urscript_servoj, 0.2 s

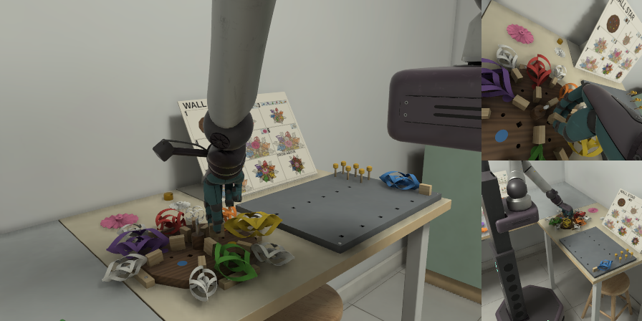R joints -70 75 -40 107 27 2 62, 472 173 45, 0 0 -100, 86 -51 0, 7, tips 15 36 124, 24 57 125, 7 58 125, -10 42 56, -22 42 51. Torso joints 836. Base. Camera -92 581 339, 74 -62 -24, -65 -76 -3
servoj([-1.2253, 1.3024, -0.6931, 1.8666, 0.4693, 0.0369, 1.0854])
rq_move(236)
set_thumb([0.015, 0.036, 0.124])
set_index([0.024, 0.057, 0.125])
set_middle([0.007, 0.058, 0.125])
set_ring([-0.010, 0.042, 0.056])
set_little([-0.022, 0.042, 0.051])
set_torso([0.836])
set_base([0.000, 0.000, 0.0000])

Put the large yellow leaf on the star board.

servoj([-1.2230, 1.3006, -0.6919, 1.8693, 0.4681, 0.0336, 1.0839])
rq_move(255)
set_thumb([0.017, 0.050, 0.119])
set_index([0.023, 0.050, 0.123])
set_middle([0.006, 0.051, 0.122])
